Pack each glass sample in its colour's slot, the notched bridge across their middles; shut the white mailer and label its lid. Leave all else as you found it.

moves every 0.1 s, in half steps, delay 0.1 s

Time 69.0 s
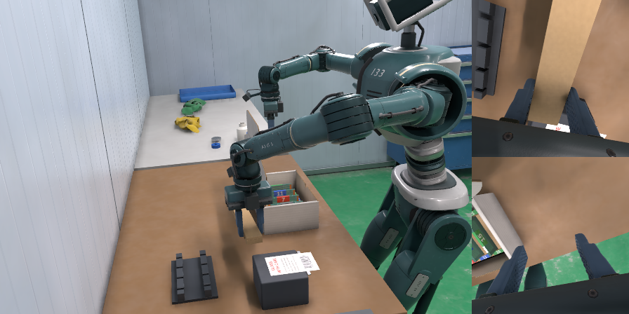C519 R526623646500600500504500600064e581564696 L503641506500600500598500521039e550557459

L583494441500504498500e584514429
L603498475500506498500e579522442
L612498504500506500500e571518453
L610498524500506500500e551510471
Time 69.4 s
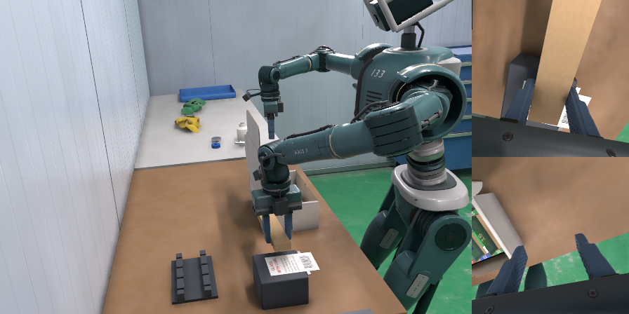C519 R525623646500600500504500600064e581564696 L521640496500600500598500518039e567558445

L599500551500506500500
L580502575498506498500
L548500596
L518500609500502498500
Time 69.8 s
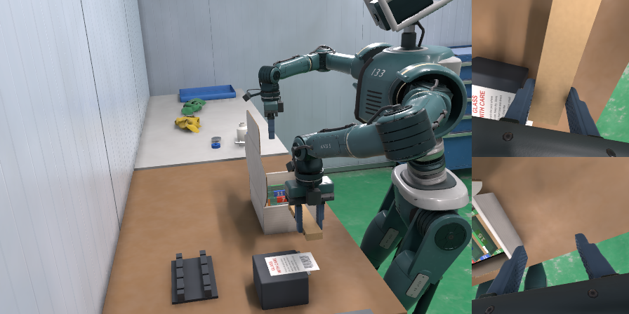C519 R526623646500600500504500600064e581564696 L540639507500600500599500514039e572560442

L498500614e394488583
L487500617e397488599
L481500617
L481500617
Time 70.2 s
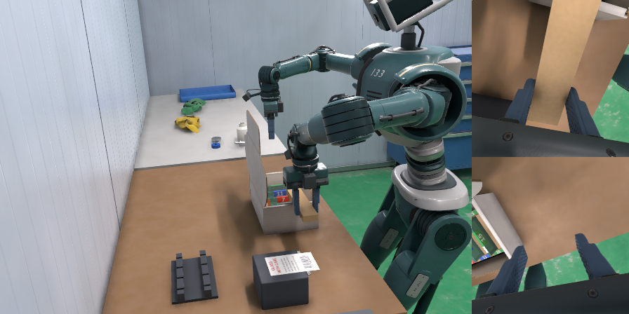C519 R525623646500600500504500600064e581564696 L539639531500600500599500514039e550557459

L484500615
L484500615
L483500617e457506614
Re500498500 L482498613502500502500
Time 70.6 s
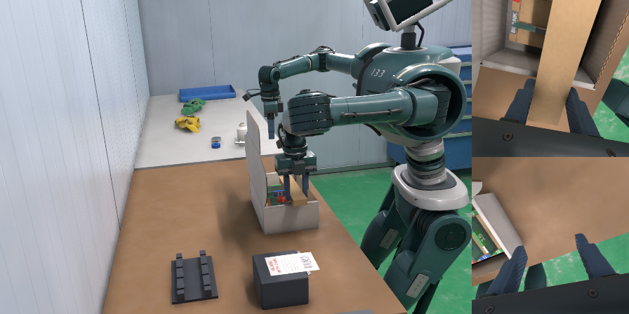C519 R525623646500600500504500600064e581564696 L536640556501600500599499514039e536559482

L486498593
L491498565
L494502534
hold
